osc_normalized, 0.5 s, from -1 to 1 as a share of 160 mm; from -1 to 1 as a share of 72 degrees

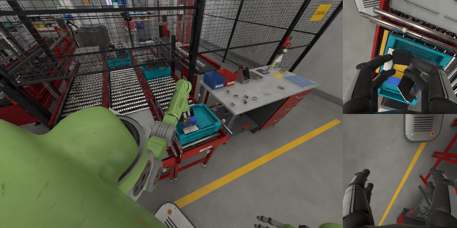R 355 -291 198, 0 0 -100, 0 100 0, 126, tips 18 -74 147, 18 74 147, -18 74 147, -18 -74 147. L 557 381 263, -2 -7 -100, 12 99 -7, 31, tips 18 23 146, 18 -24 147, -18 -17 145, -18 18 145. Base. Head 43 46. Camera 92 56 883, 51 48 -72, 68 -73 0

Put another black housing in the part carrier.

[0.000, 0.000, 0.000, 0.000, 0.000, 0.000, -1.00, 0.000, 0.000, 0.000, 0.000, 0.000, 0.000, 0.000, 0.000, 0.000, 0.000, 0.000, 0.000, 0.505, -0.231, -0.018, -0.008, 0.002, -0.212, 0.74, 0.000, 0.000, 0.000, 0.000, 0.000, 0.000, 0.000, 0.000, 0.000, 0.000, 0.000, 0.000, 0.000, 0.000, 0.000, 0.000, 0.000]
